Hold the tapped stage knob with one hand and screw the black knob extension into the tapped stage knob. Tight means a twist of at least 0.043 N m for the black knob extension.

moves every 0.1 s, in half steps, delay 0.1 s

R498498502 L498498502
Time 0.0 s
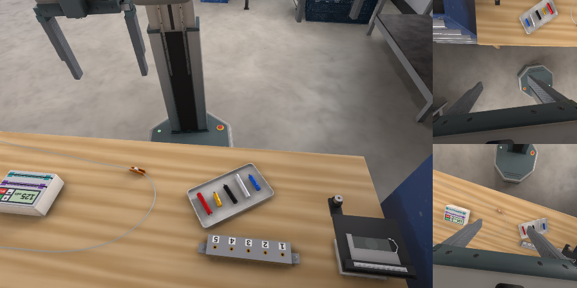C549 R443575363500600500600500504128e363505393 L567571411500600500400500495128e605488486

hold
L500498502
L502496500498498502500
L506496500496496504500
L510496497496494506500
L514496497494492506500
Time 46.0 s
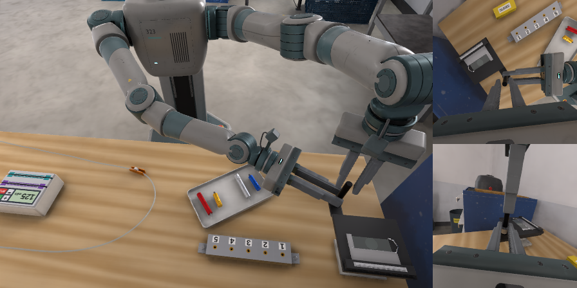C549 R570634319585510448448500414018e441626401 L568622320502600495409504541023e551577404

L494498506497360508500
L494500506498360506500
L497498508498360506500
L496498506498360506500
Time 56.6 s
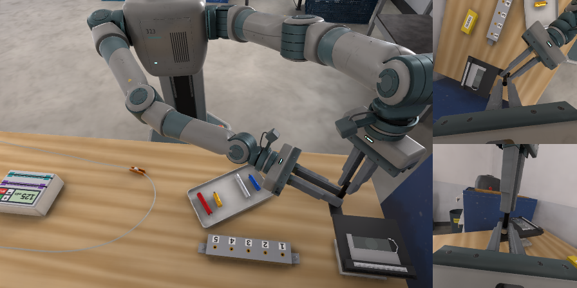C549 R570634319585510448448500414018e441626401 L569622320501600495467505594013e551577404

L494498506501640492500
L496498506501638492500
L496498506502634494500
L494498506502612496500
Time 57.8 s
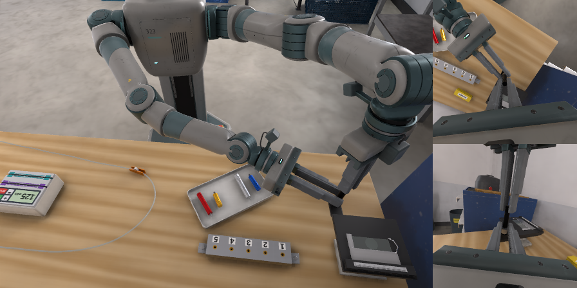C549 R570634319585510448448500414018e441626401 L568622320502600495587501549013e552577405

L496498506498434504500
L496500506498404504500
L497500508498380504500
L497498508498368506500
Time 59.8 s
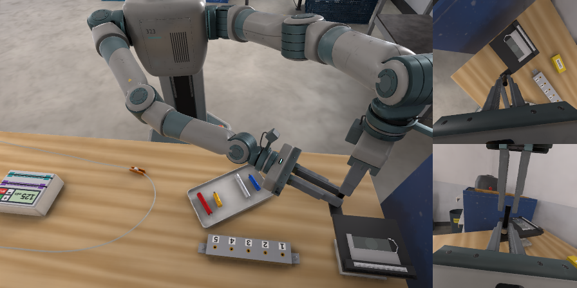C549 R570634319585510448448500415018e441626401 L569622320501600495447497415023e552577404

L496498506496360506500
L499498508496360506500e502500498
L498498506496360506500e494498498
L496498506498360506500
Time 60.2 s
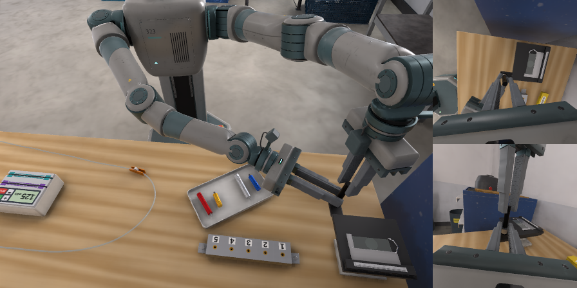C549 R570634319585510448448500414018e441626401 L569623320501600495525495403023e552577404

L494498506496362506500
L494498506498368506500
L499498508498392504500
L494498506498424504488
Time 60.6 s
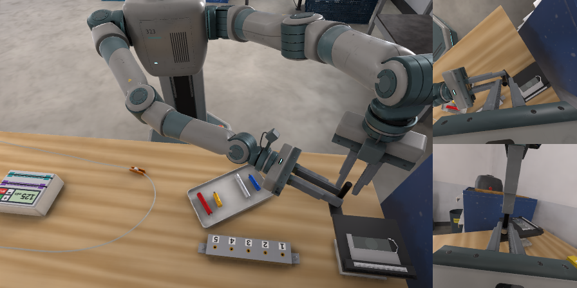C549 R570634319585510448448500414018e441626401 L569622320502600495586496450023e551577404

L496500506498470500500
L496500506500512500496
L496500506500558498500
L496500506502594496500
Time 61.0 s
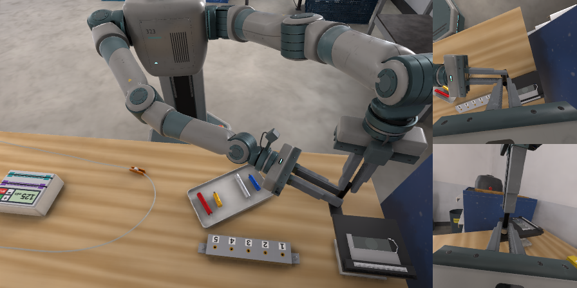C549 R570634319585510448448500415018e441626401 L568622320501600495593497464013e551577404

L496500506502620494500
L496500506501632492500
L496500506501636490500
L496500506501638492500e498500502
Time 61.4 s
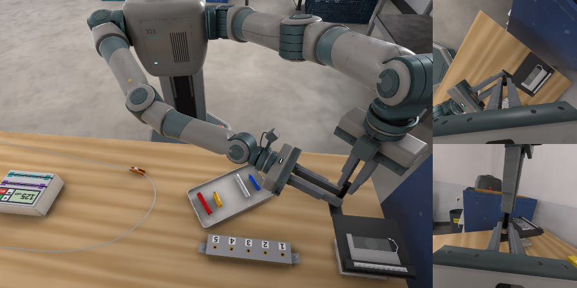C549 R570634319585510448448500414018e441626401 L568622320501600495551496414013e550577404

L496500506501640492500
L496500506501642492500
L496500506501642492500
L496500506502640494500
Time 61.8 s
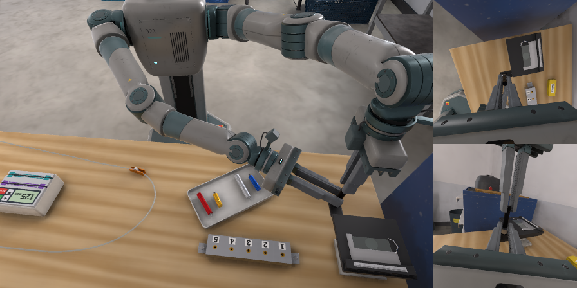C549 R570634319585510448448500414018e441626401 L568622320502600495473496404013e552577405

L496500506502640494500
L496500506502640494500
L496500504501640492500
L496500504501640492500
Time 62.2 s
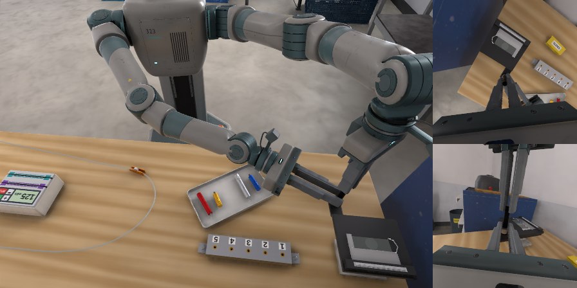C549 R570634319585510448448500414018e441626401 L568622320501600495407499463013e553577405

L496498504501638492500
L496498504501638492500e483500491
L496498506501638492500
L496498506501640490500
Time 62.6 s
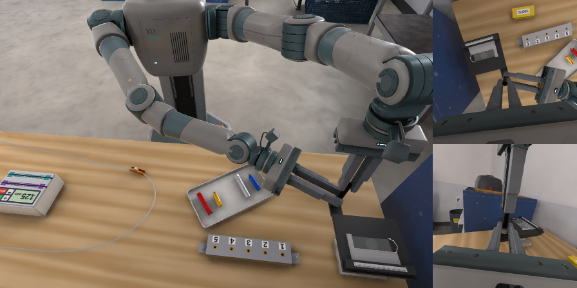C549 R570634319585510448448500415018e441626401 L568623320501600495409503541013e552577404

L496498506501640492500
L496498504501640492500
L496498504501640492500
L496498504501640492500
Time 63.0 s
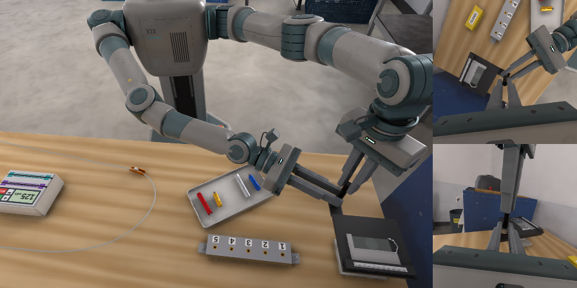C549 R570634319585510448448500414018e441626401 L569623320501600495458504591013e551577404

L496498504501640492500
L496498506501640492500e498500502
L494498506499638492500
L496498506500634494500
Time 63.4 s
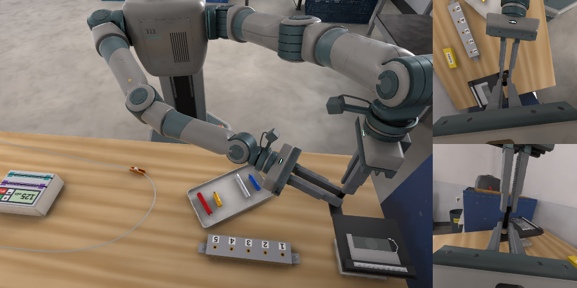C549 R570634319585510448448500414018e441626401 L569623320502600496537503593013e550578403

L496498506502612496500
L494498506502584496500
L494498506500550498500
hold
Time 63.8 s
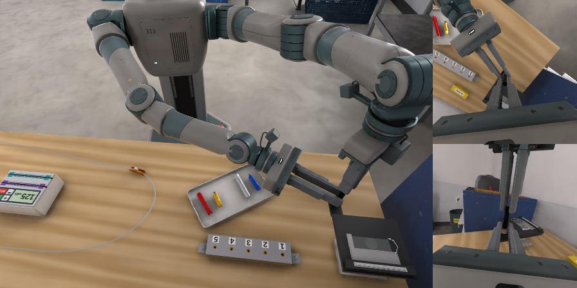C549 R570634319585510448448500414018e441626401 L568623320502600495584501554013e551577404

hold
L496498506500500500500
hold
hold
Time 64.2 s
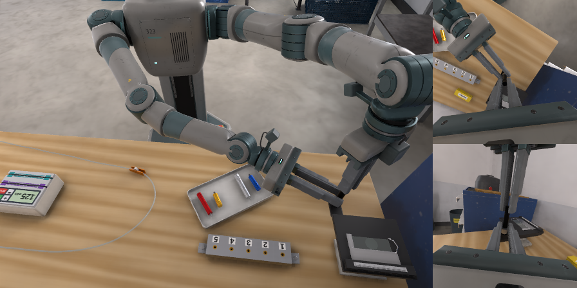C549 R570634319585510448448500414018e441626401 L568623320501600495587501549013e552577404

hold
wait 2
L496498506500486500510
L496498506498468500500
L494498506498434502500
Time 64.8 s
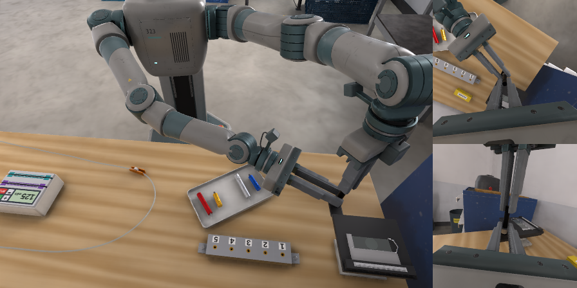C549 R570634319585510448448500414018e441626401 L569623320501600495587501550013e551577404

L496498506498406504500
L496498506498382506500
L494498506496368506500
L497500508496362506500e502500498
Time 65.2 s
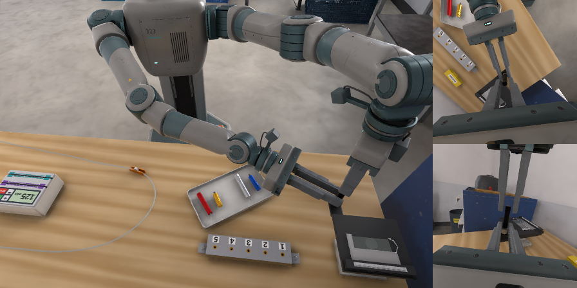C549 R570634319585510448448500414018e441626401 L568622319502600495546503589023e551578404

L499500508496360506500e498500498
L496498506496360506500e489498493
L494496504496360506500
L494498506499360508500
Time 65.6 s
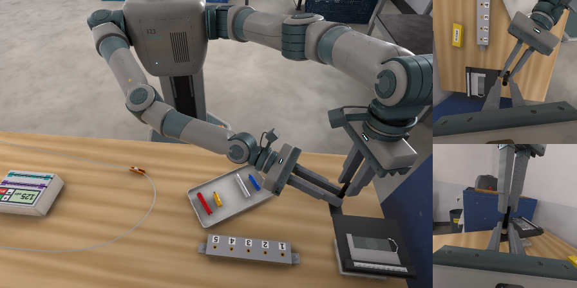C549 R570634319585510448448500414018e441626401 L569623320502600495477505597023e552577405

L497498508499360508500
L495498508499360508500
L496498506496360506500
L496498506496360506500
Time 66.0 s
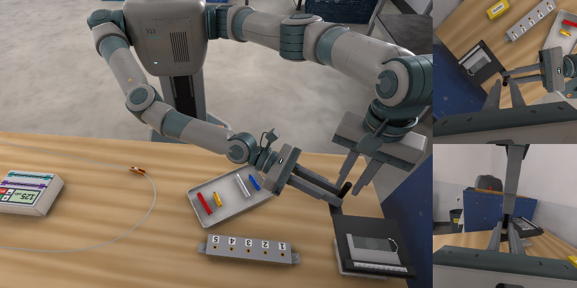C549 R570634319585510448448500414018e441626401 L568623320501600495413503550023e551577404

L496498506496360506500
L494498506498360506500e484500495
L496498506498358506500
L496498506498358506500
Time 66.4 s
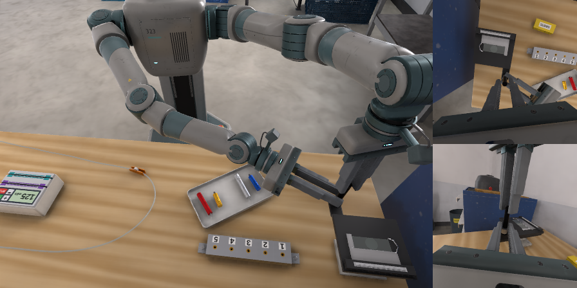C549 R570634319585510448448500414018e441626401 L568623320501600495404500471023e552577404

L496498506497360508500
L497500508497360508500
L497498508496360506500
L496498506498360506500
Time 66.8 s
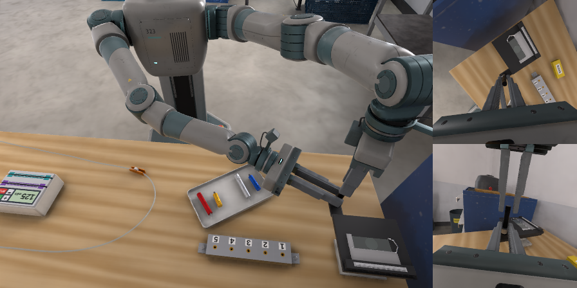C549 R570634319585510448448500414018e441626401 L568623320501600495456496410023e552577404

L494498504498360506500
L494498504496360506500e487500491
L496498506496360506500
L499498508496362506500
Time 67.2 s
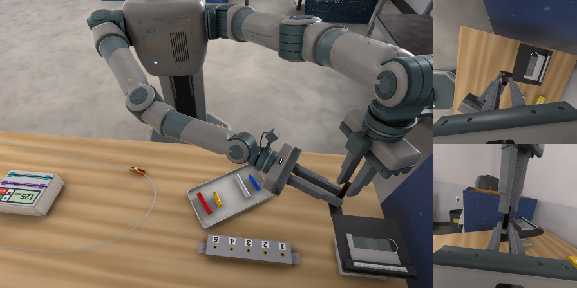C549 R570634319585510448448500414018e441626401 L568623319501600496535495406023e550577404

L497498508496368506500
L494498506498394506500
L496498506498424504488
L496498506498470502500
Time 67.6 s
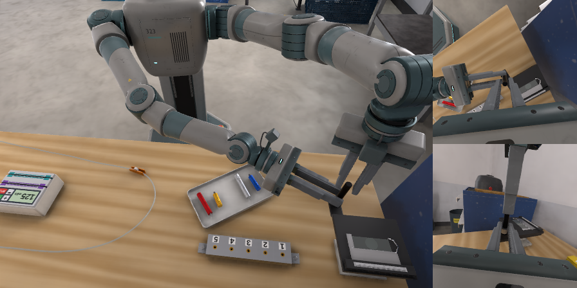C549 R570634319585510448448500414018e441626401 L568623320501600495590497456023e552577404

L496498506500512498500
L496498506500558496496
L496498506502592494500
L496498506502618494500e488498495
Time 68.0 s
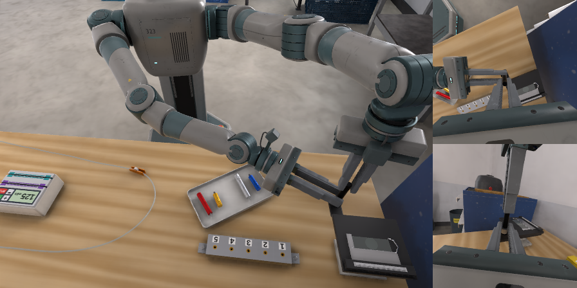C549 R570634319585510448448500414018e441626401 L568623320501600495591497459013e552577404

L496498506501632492500
L496498506501636492500
L496498506501638492500
L496498506501640492500
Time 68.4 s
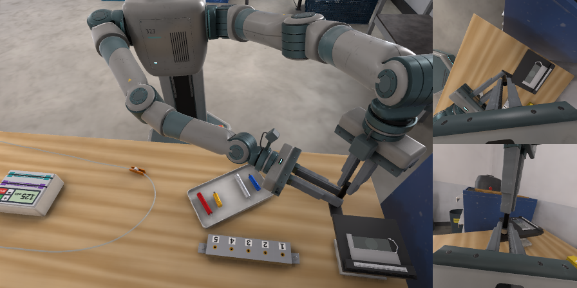C549 R570634319585510448448500414018e441626401 L568623320501600495542495409013e552577405

L496498506501640492500
L496498506501640492500
L496498506502638494500
L496498504502640494500
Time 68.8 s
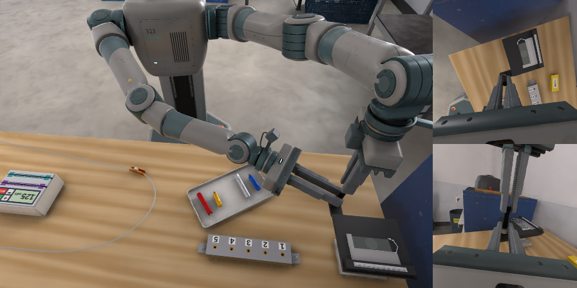C549 R570634319585510448448500414018e441626401 L568623320502600495463496407013e552577405

L496498504502640494500
L496498504501640492500e488500495
L496498506501638492500
L496498506501638492500
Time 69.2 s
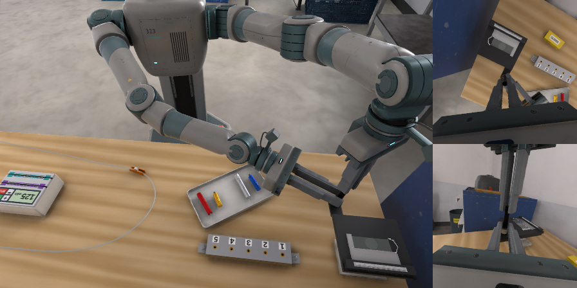C549 R570634319585510448448500415018e441626401 L568623320501600495407499463013e552578404

L496498506501640492500
L496498504501640492500
L496498504501640492500
L496498504501640492500
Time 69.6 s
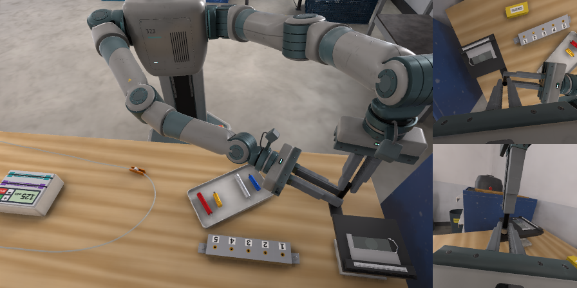C549 R570634319585510448448500414018e441626401 L568623320501600495409503542013e552577405

L496498504501640492500
L496498504501640492500e490500499
L496498504499638492500
L496498504499638492500
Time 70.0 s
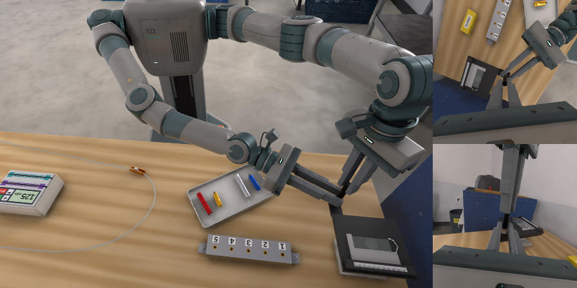C549 R570634319585510448448500414018e441626401 L569623320501600496468504595013e551578404

L496498506499640492500
L494498506501640492500
L494498506502634494500
L494498506502612496500
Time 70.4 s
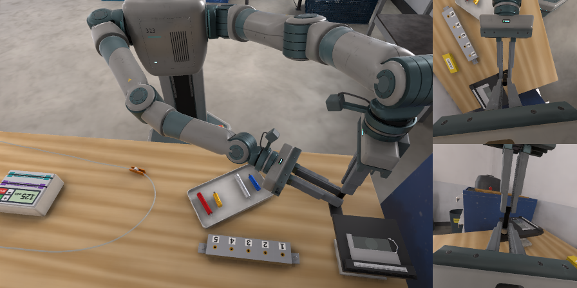C549 R570634319585510448448500414018e441626401 L569623320502600495546503589013e553577405

L494498506502584498500e477504492
L496498506500550498500
hold
hold
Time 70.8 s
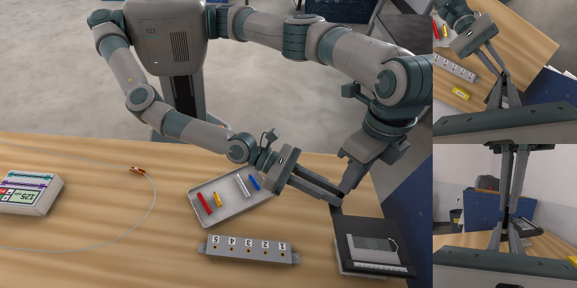C549 R570634319585510448448500414018e441626401 L568623320501600495586501551013e552577404

hold
hold
L496498506500486500510
L496498506500468502500
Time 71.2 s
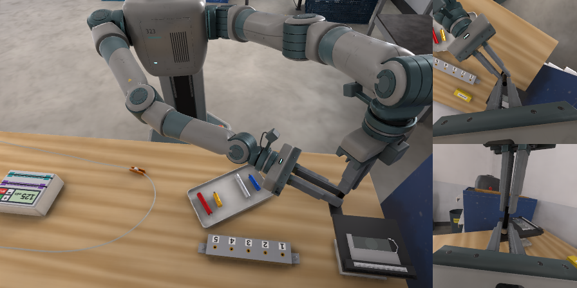C549 R570634319585510448448500414018e441626401 L568623320501600495587501549013e553577405

L494498506498434504500
L494498506498404504500
L496498506498380504500
L496498506498368506500
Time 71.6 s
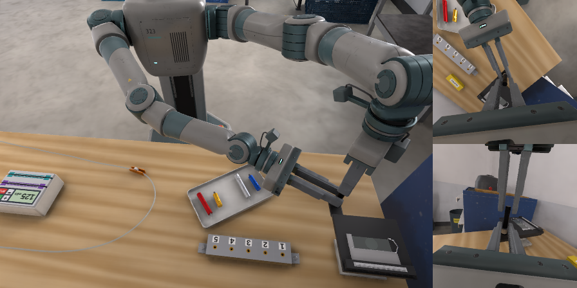C549 R570634319585510448448500414018e441626401 L568623320501600495562503579023e552578405

L496498504498364506500
L496500506496360506500e494500494
L496500506496360506500
L497498508496360506500
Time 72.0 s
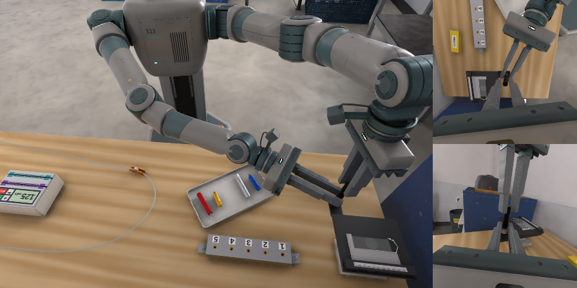C549 R570634319585510448448500414018e441626401 L568623319501600495487505599023e550578404

L497496508496360506500
L494498506499360508500
L496498506499360508500
L496500506499360508500
